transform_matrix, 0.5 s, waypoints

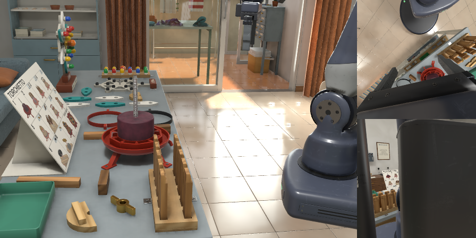R 322 -141 400, 0 0 -100, 0 100 0, 110. Base. Camera 192 1045 587, 26 -90 -35, -96 -29 2
matrix: -1.000 0.000 0.000 0.322 0.000 1.000 0.000 -0.141 0.000 0.000 -1.000 0.400; gripper: 0.110
base: 0.000 0.000 0.000

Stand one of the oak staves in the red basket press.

matrix: -1.000 0.000 0.000 0.322 0.000 1.000 -0.001 -0.141 0.000 -0.001 -1.000 0.400
base: 0.035 -0.055 0.103
